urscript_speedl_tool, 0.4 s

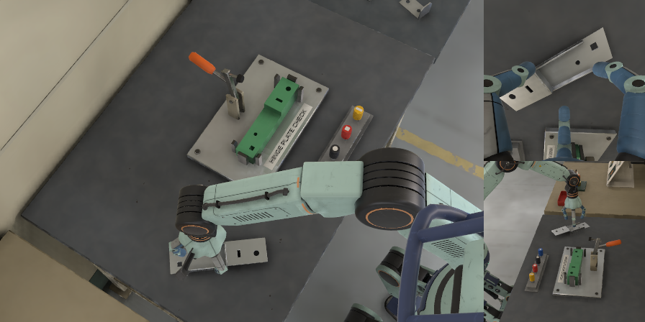R -135 1250 363, -4 100 0, -58 -3 81, 84, tips 0 -50 147, 43 25 147, -43 25 147. Base. Camera 1314, -4 91 42, 100 4 0

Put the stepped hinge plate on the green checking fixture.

speedl(in_tool([0.001, -0.002, 0.016, 0.00, 0.00, 0.00]), a=5)
rq_move(104)
set_thumb([0.000, 0.000, 0.000])
set_index([0.000, 0.000, 0.000])
set_middle([0.000, 0.000, 0.000])
set_base([0.000, 0.000, 0.000])
